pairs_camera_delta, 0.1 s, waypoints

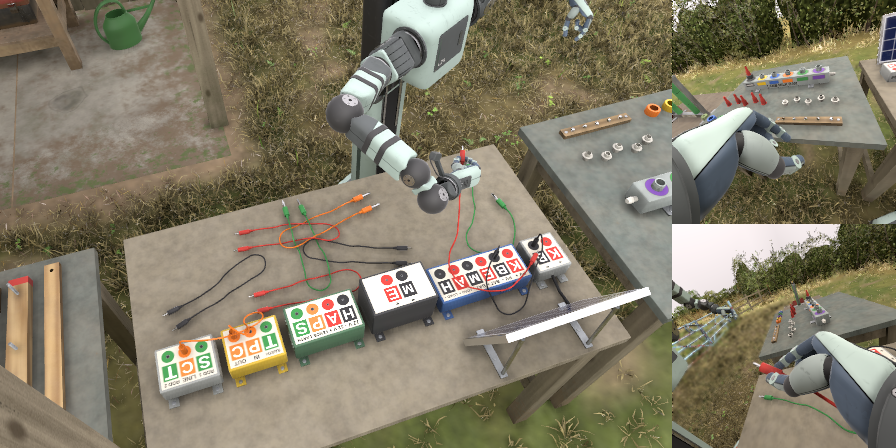R 325 -164 1325, 3 -56 83, 100 3 -2, 2, tips 14 29 104, 13 49 106, 6 38 53, -9 36 47. L 748 -599 1644, -31 85 42, -82 -47 33, 14, tips 13 -20 104, 13 -58 105, 6 -37 62, -9 -34 55. Base. Camera 1238, 0 -58 -81

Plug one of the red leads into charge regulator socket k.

R: position x=+13 y=-28 z=-43 rotation rx=+5.6 ry=+4.2 rz=+5.0 grip=-2 thumb thumb_x=+1 thumb_y=+12 thumb_z=-4 index index_x=+2 index_y=-12 index_z=-4 middle middle_x=+0 middle_y=+0 middle_z=+0 ring ring_x=+0 ring_y=+0 ring_z=+0 | L: position x=+0 y=+0 z=+0 rotation rx=-0.1 ry=+0.0 rz=+0.0 grip=-1 thumb thumb_x=+0 thumb_y=+0 thumb_z=+0 index index_x=+0 index_y=+0 index_z=+0 middle middle_x=-1 middle_y=+0 middle_z=+0 ring ring_x=+0 ring_y=+0 ring_z=+0 | base forward=+0 left=+0 turn_left=+0.0
